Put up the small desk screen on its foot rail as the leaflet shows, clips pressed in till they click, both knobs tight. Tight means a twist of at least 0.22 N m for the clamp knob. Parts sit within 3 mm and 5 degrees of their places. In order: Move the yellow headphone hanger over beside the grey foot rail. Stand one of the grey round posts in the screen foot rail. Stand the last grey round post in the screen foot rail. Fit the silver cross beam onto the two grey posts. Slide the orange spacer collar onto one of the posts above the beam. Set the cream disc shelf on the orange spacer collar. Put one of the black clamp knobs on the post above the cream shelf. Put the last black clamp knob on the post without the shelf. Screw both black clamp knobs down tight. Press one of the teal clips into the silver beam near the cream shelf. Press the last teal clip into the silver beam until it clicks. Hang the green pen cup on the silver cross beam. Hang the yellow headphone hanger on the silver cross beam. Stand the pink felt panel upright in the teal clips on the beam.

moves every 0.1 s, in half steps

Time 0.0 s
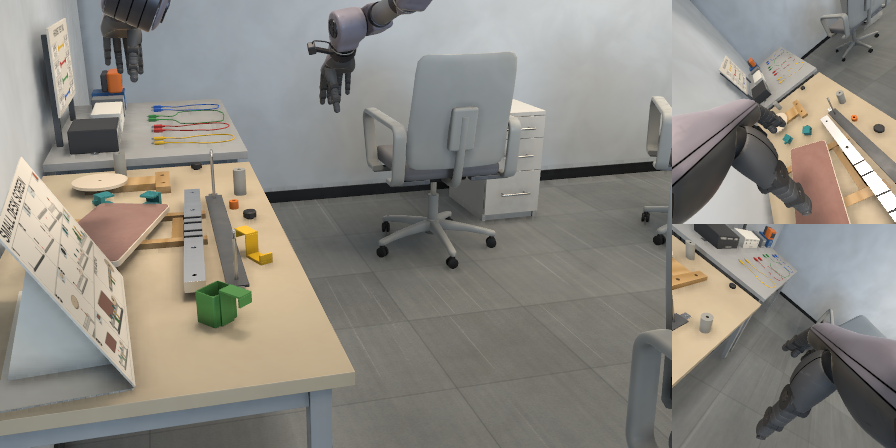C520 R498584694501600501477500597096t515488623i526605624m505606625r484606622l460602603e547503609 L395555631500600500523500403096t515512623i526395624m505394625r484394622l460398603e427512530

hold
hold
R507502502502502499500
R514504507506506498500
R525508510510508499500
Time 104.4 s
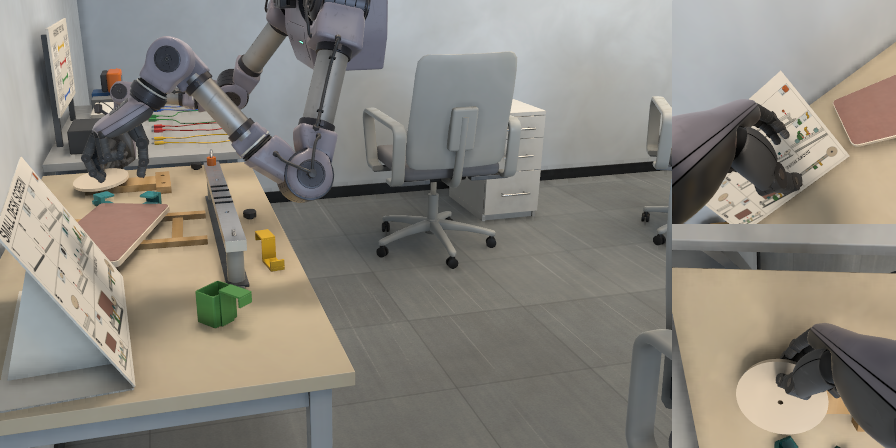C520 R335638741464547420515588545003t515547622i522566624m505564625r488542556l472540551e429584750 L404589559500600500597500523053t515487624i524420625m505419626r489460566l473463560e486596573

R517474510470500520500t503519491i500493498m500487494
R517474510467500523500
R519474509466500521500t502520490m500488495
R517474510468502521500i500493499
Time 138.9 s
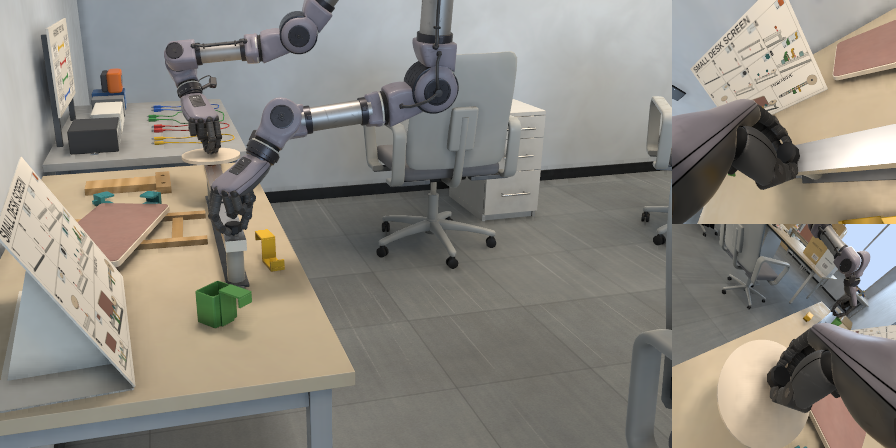C520 R419613703501600501555500417024t515527624i522567625m505564625r488543556l472541551e478543714 L451620572499600500581501559025t515474624i522433625m505435625r488458556l472461551e548561610

R500502500t502519494i499489497m500493497
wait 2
R500502500500522500500t502523493i499486496m500492497 L501502502502528499500t503477493i499514496m500511496r500499500l500499500
R499502502500546500500t502524492m500491497 L501504502502560499500t503476492
R499502502500566500500 L502504501500588500500t503475492i499514496
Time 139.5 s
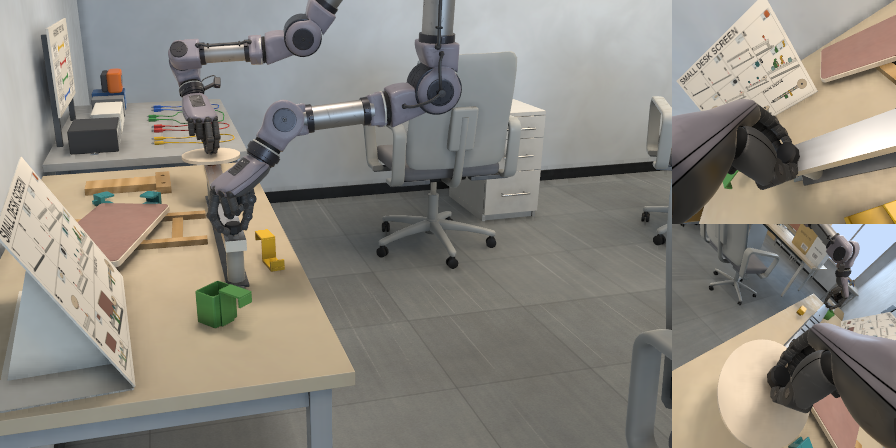C520 R419613703501600501542500409023t514527624i522567625m505563625r488543556l472541551e481545717 L451620572499600501591500541024t515474624i522434625m505435625r488457556l472460551e550561606

R499502502500580500500 L502504501500604500500
R501502502500588500500m500491496 L502504499502614499500
R501502502500588500500 L500504500501614498500
R501502502501588502500 L500504500501614498500
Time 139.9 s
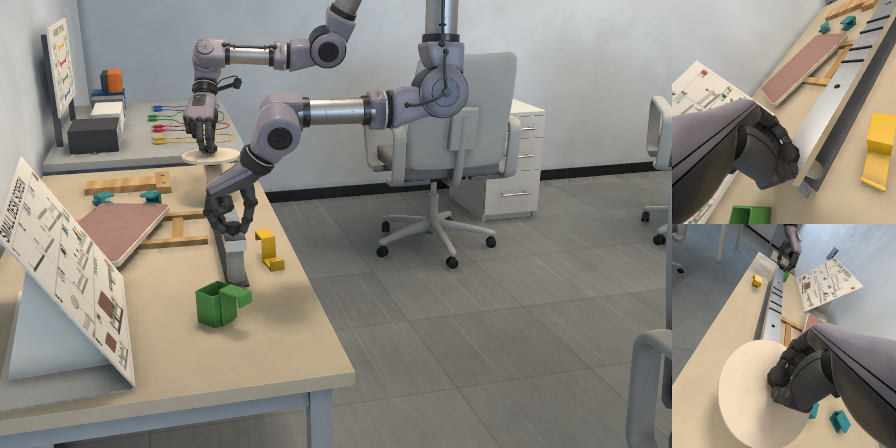C520 R419613703502600501491501400023t514527624i522567625m505563625r488543556l472541551e498553724 L451620572500600500597500475024t515473624i522433625m505436625r488457556l472460551e548560586

R501502504499588502500 L502504499502616499500
R501502504499588502500 L502504499502614499500
R501502504501590502500 L502504499501616498500
R501502502501590502500 L502504499501616498500
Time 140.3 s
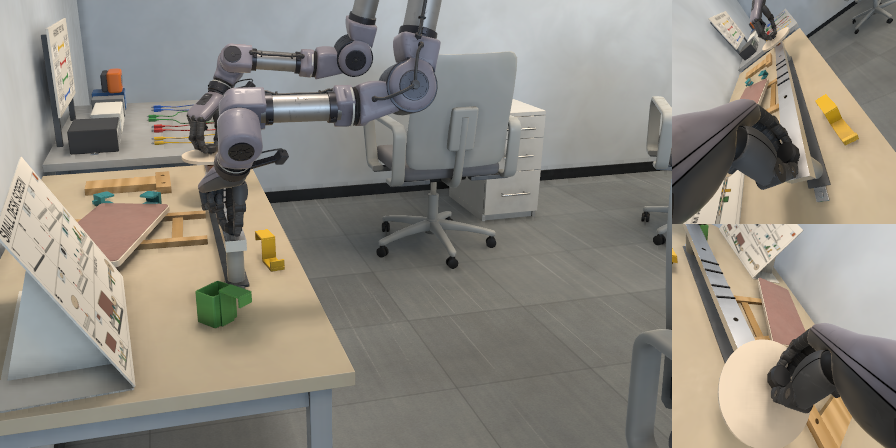C520 R419613704502600499428501430023t514527624i522567625m505563624r488543556l472541551e514559722 L451620572500600500538499408024t515473624i522433625m505436625r488457556l472460551e530555576

R501502502501590502500t505524492i499486496 L502504499501616498500
R502502501500588500500 L500504500499614498500
R502502501500588500500 L500502500499614498500
R502502501502588501500 L502502499499616498500
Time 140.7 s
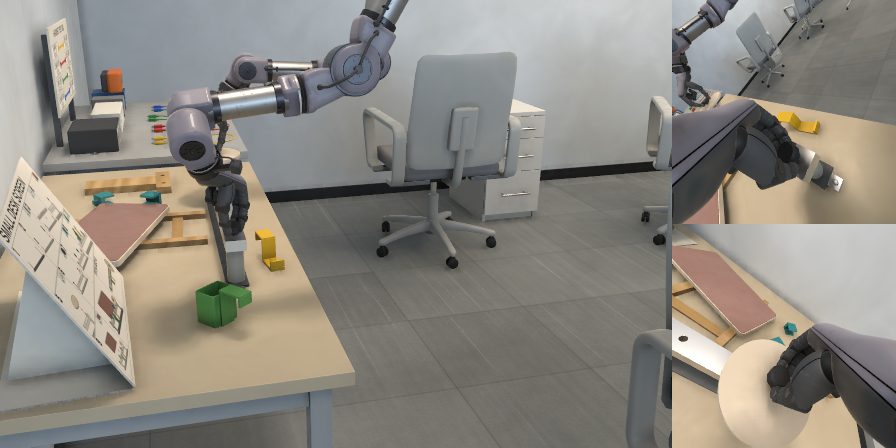C520 R419613704501600498401501488023t515527624i522567625m505563624r488543556l472541551e523561709 L451620572500600500457500410024t516473624i522433625m505435625r488457556l472460551e505547582

R502502499502584501500 L500502500498612499500
R502502499502574501500 L500502500498598499500
R502502499502560499500 L500502500498578499500
R500502500502534499500 L500502500498544499500
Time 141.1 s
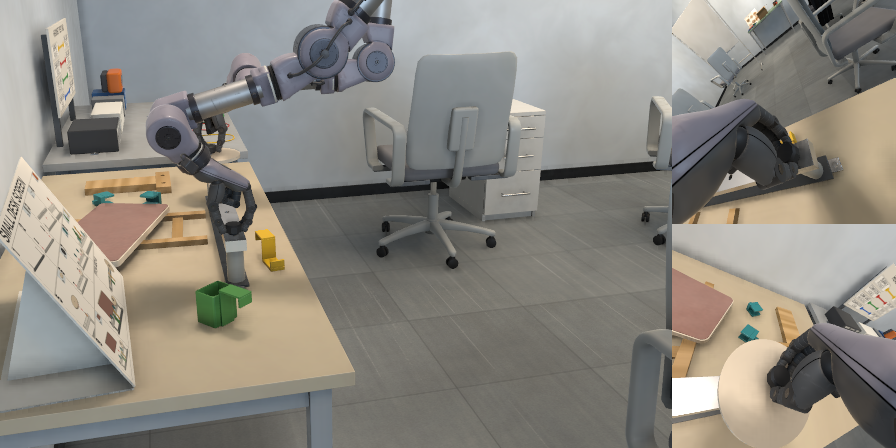C520 R420613704500600498406500535023t515527624i522567625m505563624r488543556l472541551e524560698 L451620572500600501412500453024t515473624i522433626m505435625r488457556l472460551e493541591

R500502500
hold
hold
Rt502513497i500493498m500496499 Lt501488497i499508498m500506498
Rt500501500i500499500m500499500 L500502500498498501500t499500500i500501500m500501500
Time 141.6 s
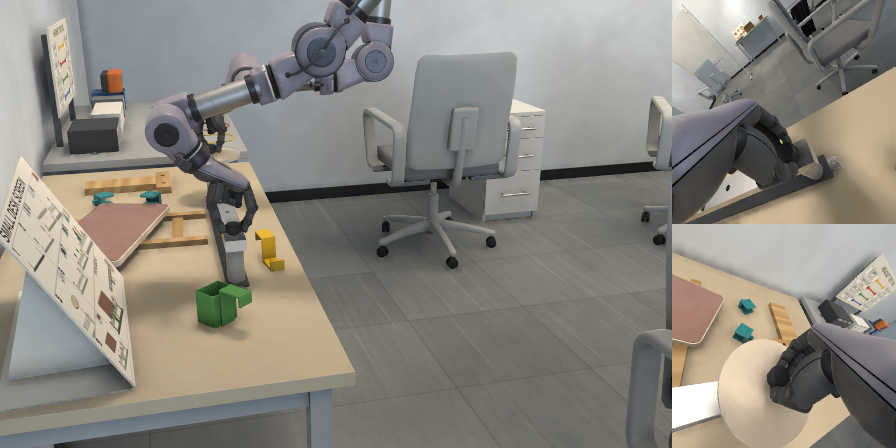C520 R420613704500600499410500544024t515527624i522567625m505563624r488543556l472541551e523559696 L451620572501600500406500465024t515473624i522433626m505435625r488457556l472460551e493540593

R500502500500498500500t500499500i500501500m500501500 L500502500498496501500t500501500i500499500m500499500
R500502500500492500500 L499502498498490501500
R500502500500468500500t500500499i500501500m500501500 L501502498500464500500t500500499i500499500m500499500
R498500499500440500500i500501500m500502500 L501500498500432500500t500501500i500499500m500499500
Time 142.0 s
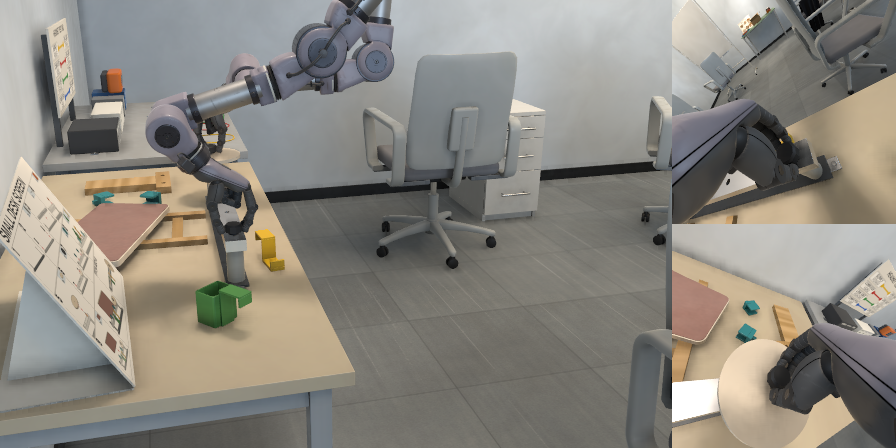C520 R420613704500600499408500539027t515524624i522569625m505564624r488543556l472541551e524560698 L451620572501600499409500458028t515475624i522431626m505433625r488457556l472460551e494541591

R498498499500416500500t500496500i500505500m500506500 L503498497500404500500t501504500i500495500m500495500
R498496499498398499500t500493500i501509500m500512500r500498505l500498504 L505498497500384500500t501508500i501493499m500490499r500502505l500501504
R499496498498392499500t500493500i501507500m500511500r500499505l500499504 L506498498500378500500t500506500m500490499r500503506l501503505
R498494499498392501500t500497500i500502500m500505500r500499505l500499504 L505498503502378501500t500503500i500498500m500496500r500503507l501502506
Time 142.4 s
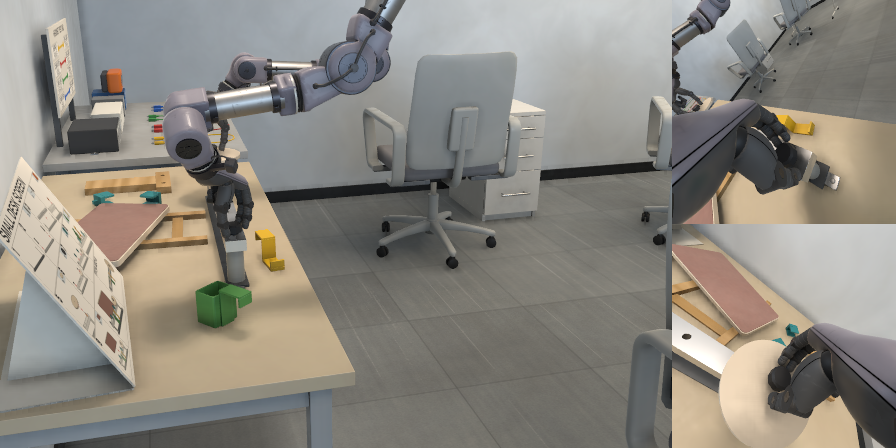C520 R419613703501600499405501467043t515518624i523577625m505575625r488541559l473539554e521561713 L451620571501600498469499405043t515482624i523425625m505424625r489459560l473461554e509549581

R500496500498392501500r500499506l500499504 L503496505502378501500r500501505l500501504
R500498500498392499500t500501500l500499504 L503498505502378501500t500499500r500500504l500500503
R498498501498394499500i500499500m500499501l500499503 L500500506502378501500m500501500l500500502
R498498501498392499500 L499500504501376504500
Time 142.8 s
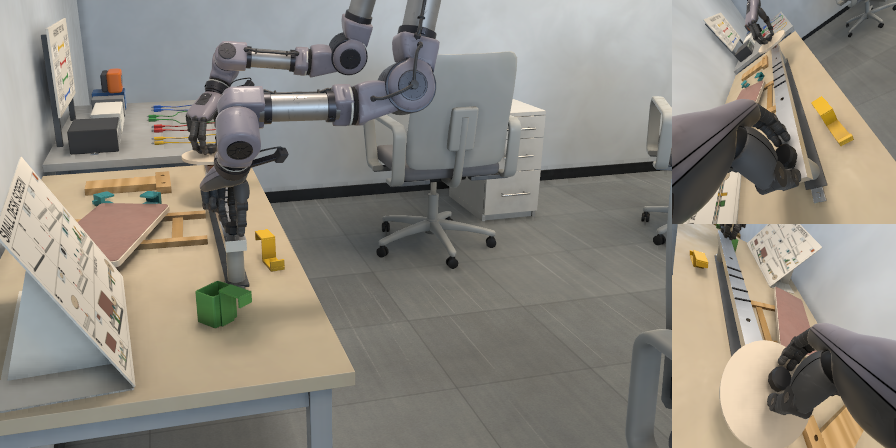C520 R419613703501600500457501410043t515518624i523576625m505576625r489540565l473538559e506556725 L452620572502600500555498416043t515482624i523425625m505424625r489460565l473462559e535557577

R500498500499394498500r500500501 L497500503501378504500
R498498501499392498500 L499500502501376502500
R498498499499394498500 L495498503499380502500
R499498498501392498500 L495498503499378502500
